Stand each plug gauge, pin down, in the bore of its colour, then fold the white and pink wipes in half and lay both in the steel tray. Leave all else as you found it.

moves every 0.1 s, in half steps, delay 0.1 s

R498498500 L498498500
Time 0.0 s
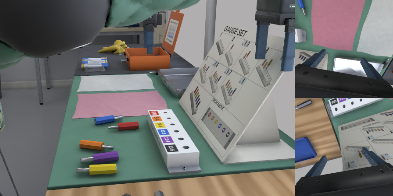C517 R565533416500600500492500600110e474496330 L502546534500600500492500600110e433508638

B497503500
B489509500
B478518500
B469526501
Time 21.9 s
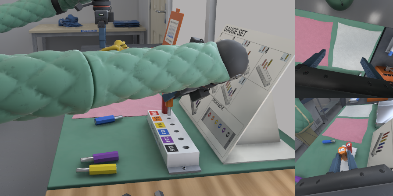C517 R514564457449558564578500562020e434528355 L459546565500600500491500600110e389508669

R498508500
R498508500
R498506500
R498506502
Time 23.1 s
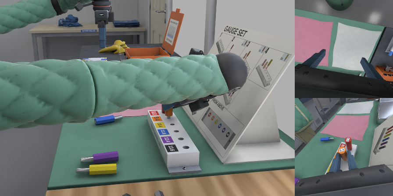C517 R514571457449557564578500562020e434530355 L459546565500600500491500600110e389509669

R498506500
R498504502500500500510
R498500502500500500509
hold
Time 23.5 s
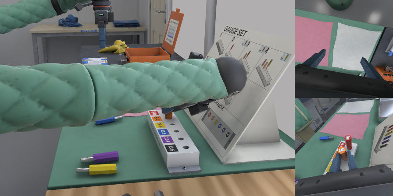C517 R514572457449557564578500562026e434531355 L459546565500600500491500600110e389509669

hold
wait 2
R500490498
R503480494
R506464489
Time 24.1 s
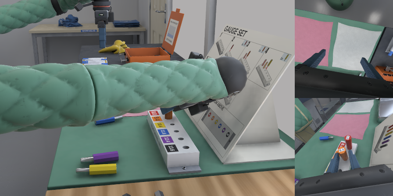C517 R515571457449557564578500562029e434530355 L459546565500600500491500600110e389509669

R507454483
R505450474498496498500
R498456467498490498500
R485466461497482495500e504482509
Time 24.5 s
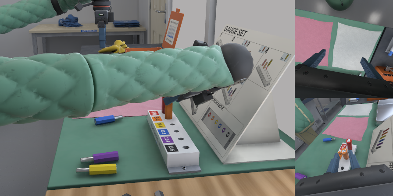C517 R516562452448558563577500564029e434527355 L459546565500600500491500600110e389509669

R472480454493476495500
R461494446491472492500
R456504441494468491504
R454510439494466491500
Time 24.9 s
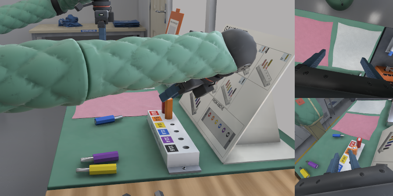C517 R510560442441563550564500577029e431524351 L459546565500600500491500600110e389509669

R454510441494466491508
R454512443494464491500e488498488
R454512441494466489504e488498486
R456510441494466489500e483496483
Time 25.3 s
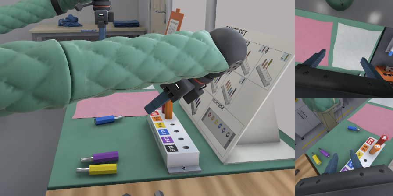C517 R501563429435570531542499591041e426523345 L459546565500600500491500600110e389509669

R456510441496466489500e481484482
R458512443496466489500e479466484
R458514441496466487503e477458484
R459514444498468487500e475460483
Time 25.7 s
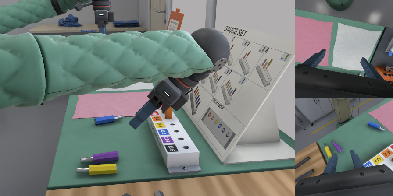C517 R492566416436576513519499598044e419516339 L459546565500600500491500600110e389509669

R459514446498468489500e473472481
R464514455500472490500e477492482
R470514462499478492500
R480512474499486496500
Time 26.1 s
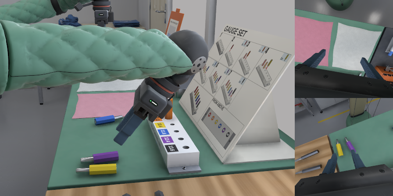C517 R484570405441581499497499600044e411513333 L459546565500600500491500600110e389509669

R488506486500492498500
R492502497500496498500
hold
hold
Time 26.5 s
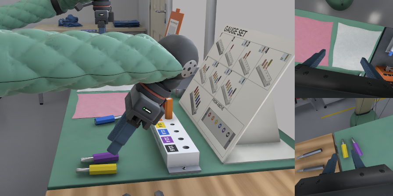C517 R482572402443582495491499600044e409514332 L459546565500600500491500600110e389509668

hold
hold
R494506501
R490518500
R484534501
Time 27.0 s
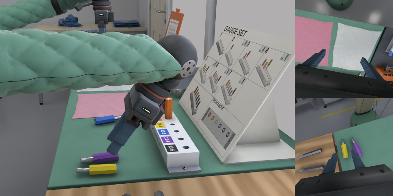C517 R481573402443582495491499600044e409515331 L459546565500600500491500600110e389509668

R480544500
R478546498498498500500
R482538499e506508503
R487524502500500500500e509504506
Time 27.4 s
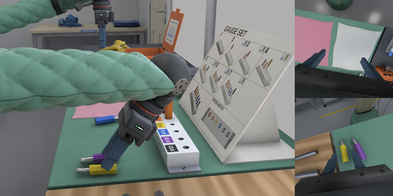C517 R477583401443582494490500600044e408518330 L459546565500600500491500600110e389509668

R491510502
R496502501
hold
R498496502500500500460
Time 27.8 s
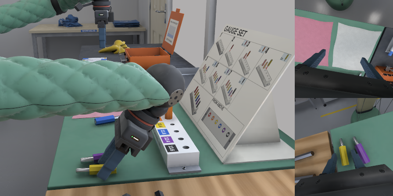C517 R476586401443582495491500600044e407518329 L459546565500600500491500600110e389508669

R498496502500500500460
R498496502500500500460
R498496502500500500474
hold
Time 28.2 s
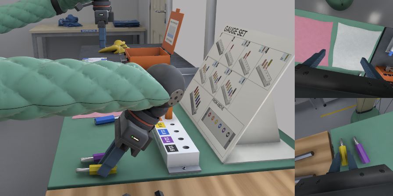C517 R476586401443582495490500600020e407518329 L459546565500600500491500600110e389508669

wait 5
R500490502
R500482502498500498500
R505474507499500492500
R510468514501500486500
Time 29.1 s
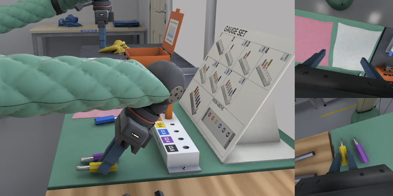C517 R477583402445583494490500600020e407518329 L459546565500600500491500600110e389508668

R516464521502500480500
R523464529503498474500
R528466534504498466500
R532470536505500462500e501486504
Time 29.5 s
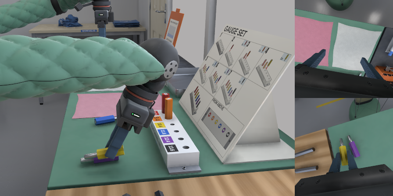C517 R482576407461592496490500599020e406515329 L459546565500600500491500600110e389508669

R532472536505500462500e501484504
R532474536505498464500
R532474538503498462500
R532478536503500464500
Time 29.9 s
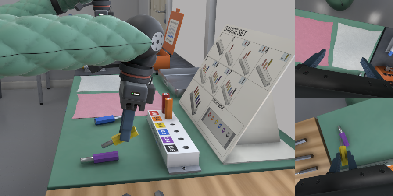C517 R489572415488599498489500599020e404512328 L459546565500600500491500600110e389509668

R532478536505500462500
R532478536505498462500
R532478536505498462500
R534478539505498462500e507496505
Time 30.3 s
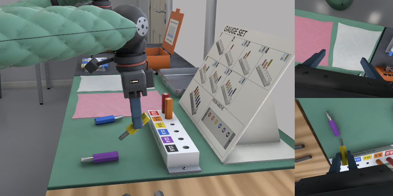C517 R497567423516599502488500599020e404512328 L459546565500600500491500600110e389509668

R532480536505500464500
R532480536505500462500
R532482538505498462500
R532482538505498462500
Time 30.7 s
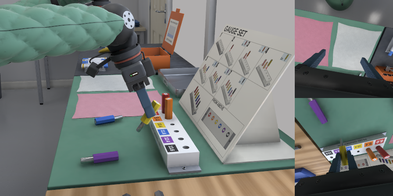C517 R504564431542591505487500599020e404512328 L459546565500600500491500600110e389509668

R530482536505498462500
R532484536505500462500
R532484536505500462500e518508511
R530486536505498462500e520508514
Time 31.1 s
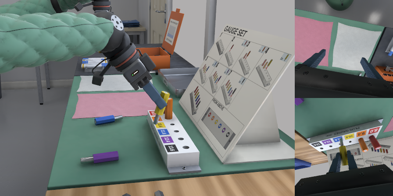C517 R511561438565576508487500599020e406514329 L459546565500600500491500600110e389509668

R524492535504498466500
R521498530505498470500
R516504521504500478500
R508510514503500486500
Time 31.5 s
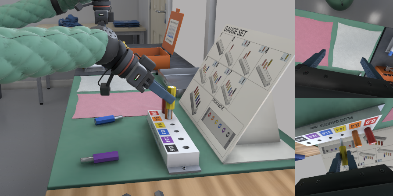C517 R517561445579560511486500599020e409517330 L459546565500600500491500600110e389509668

R503508507501500492500
R500508502
hold
hold
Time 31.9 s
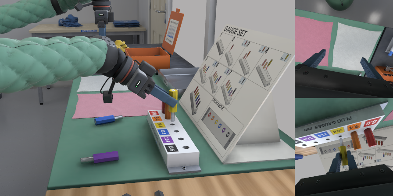C517 R517563445581557512486500599020e409519330 L459546565500600500491500600110e389509668

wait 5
R498498502
R498502502498500500500
R498504500
R498506500
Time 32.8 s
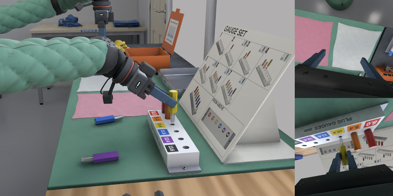C517 R517564446581557511486500599020e409519331 L459546565500600500491500600110e389509668

R498506500
R498506502
R498508502
R498508502
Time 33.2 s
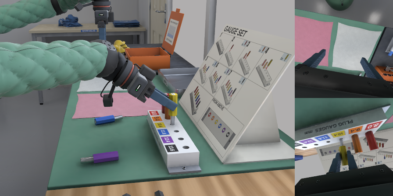C517 R517566446581557511486500599020e410520331 L459546565500600500491500600110e389509668

R498508500
R498506500
R498506500
R498506500
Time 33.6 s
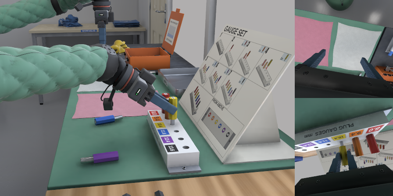C517 R517568445581557511486500599020e410521331 L459546565500600500491500600110e389509668

R498506502
R498508502
R498508500
R498506500
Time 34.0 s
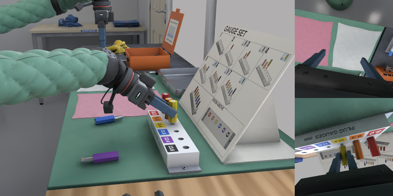C517 R517571446581557511486501599020e410522331 L459546565500600500491500600110e389509668

R498504500500500500510
R498500502500500500509
hold
hold
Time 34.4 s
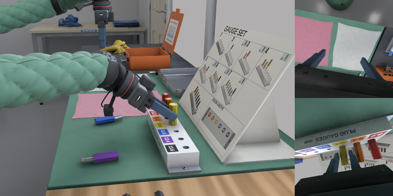C517 R517572446581558511486500599030e410523331 L459546565500600500491500600110e389509668

hold
hold
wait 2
R494490499
R490480498
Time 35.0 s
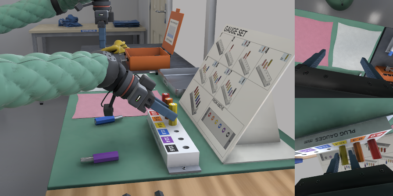C517 R517572445581558511486500599029e410523331 L459546565500600500491500600110e389509668

R484466499e500486502
R478456500e496482499
R467452504500498502500e492482497
R453456510499496504500e489482494
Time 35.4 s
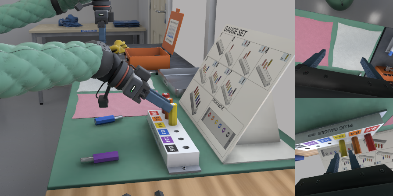C517 R512564445581558511486500599029e407519329 L459546565500600500491500600110e389508669

R440468519499492504500
R426486529499488506505
R416502537499484508500
R409514544498482510511
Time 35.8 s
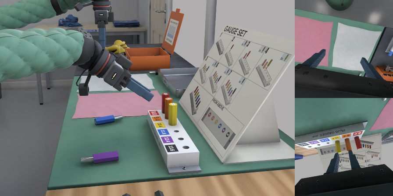C517 R497561451577561518477500597033e404517327 L459546565500600500491500600110e389509668

R407520544498482510500e500500500
R407522544498482510503e503496505
R409526544496482509500e508498503
R413528543496482509500e513504508
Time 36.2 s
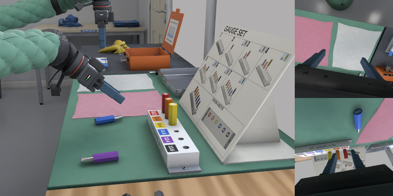C517 R477566460570567526465500594043e403517326 L459546565500600500491500600110e389509668

R426524537497486508500e515502507
R442522528499488506500
R462516519499492504500
R477510512500496502500
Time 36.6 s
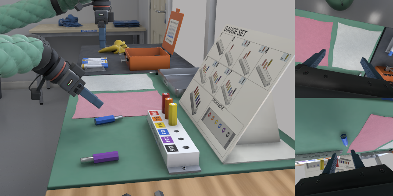C517 R465571467564570531457500590043e405518327 L459546565500600500491500600110e389509668

R489504506500498502500
hold
hold
hold
R504506503
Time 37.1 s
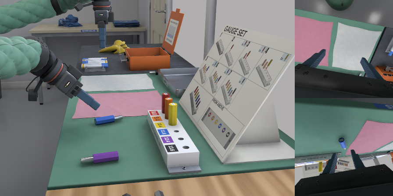C517 R464572467563571531456500590043e405518328 L459546565500600500491500600110e389509668

R509518506
R517534509
R520544512
R520544512
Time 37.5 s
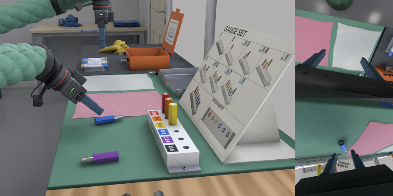C517 R467579469563571531456500590043e409521330 L459546565500600500491500600110e389509668

R517536509e523514516
R511522506
R504512503
hold
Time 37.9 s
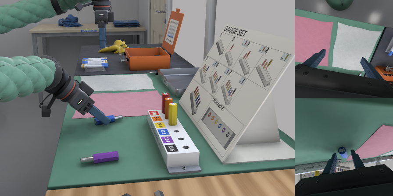C517 R470585471563571531456500590043e412523332 L459546565500600500491500600110e389509668

hold
R500496500498500498460
R500498500498500500460
R498498502500500500460
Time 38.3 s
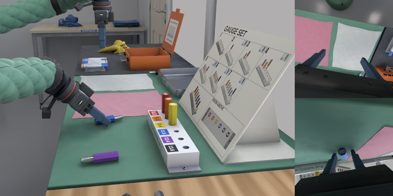C517 R470585470563571531456501590025e412523332 L459546565500600500491500600110e389509668

R498496502500500500475
hold
hold
R498498500
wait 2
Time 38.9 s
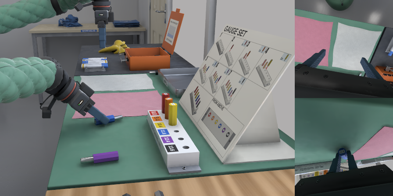C517 R470585471563571531456501590020e412523332 L459546565500600500491500600110e389509668

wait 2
R498490500
R498482498
R501474494499504504500
R504470491496508509500
R507468485493512517500
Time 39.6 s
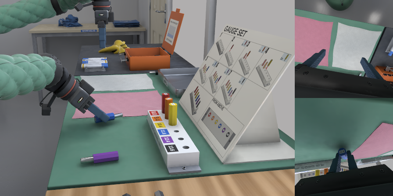C517 R471582470562573529458500591020e412520332 L459546565500600500491500600110e389509668

R511468482490516523500
R514472478489520526500e520456524
R515474474491522529500
R517474473490522531500
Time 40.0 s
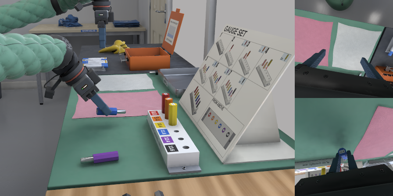C517 R474576465552584517469500595020e414512336 L459546565500600500491500600110e389509668

R519476473492522531500
R521478473494522531500
R522478471494522531500
R522480471496522532500
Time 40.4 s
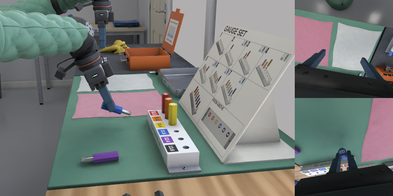C517 R478572460532595505485500599020e417507340 L459546565500600500491500600110e389509668

R523482474497522530500
R525482476499522530500
R527480476500522531500e522492524
R527482474501522529500
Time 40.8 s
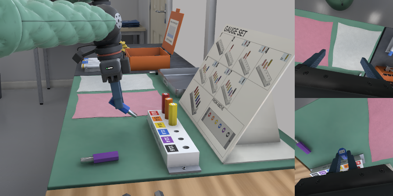C517 R484568454510600500502500600020e420506343 L459546565500600500491500600110e389509668

R529482473502522531500
R529484475505520529500
R533482476505522529500
R533484478505522529500
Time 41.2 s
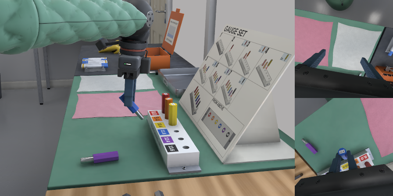C517 R491565449487599503518499598020e423506346 L459546565500600500491500600110e389509668

R535484476507522530500
R537486478509522528500
R539484477511522528500e526514525
R541486477511522528500e528514527
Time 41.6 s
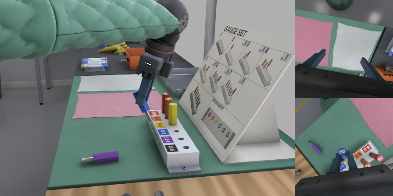C517 R499563444466593513534500594020e426509349 L459546565500600500491500600110e389509669

R543486477513522529500e531520530
R545488478513522529500
R547490476514520525500
R545494478514520523500
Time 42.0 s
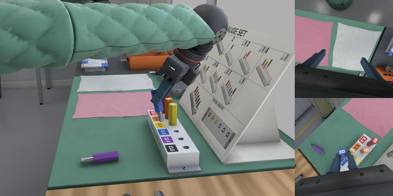C517 R509560439450582528549500587020e431512353 L459546565500600500491500600110e389509669

R540500481514518521500
R529506487510512514500
R518510493506508509500
R507508497
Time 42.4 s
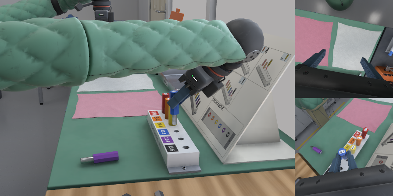C517 R517561435444572541559500581020e434518356 L459546565500600500491500600110e389509669

R500508500
hold
hold
R498496500
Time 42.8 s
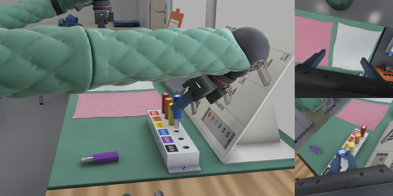C517 R518563435443571542560500580020e434518356 L459546565500600500491500600110e389509669

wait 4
R498498502
R498502502502502500500
R498506502
R496506499e514506515
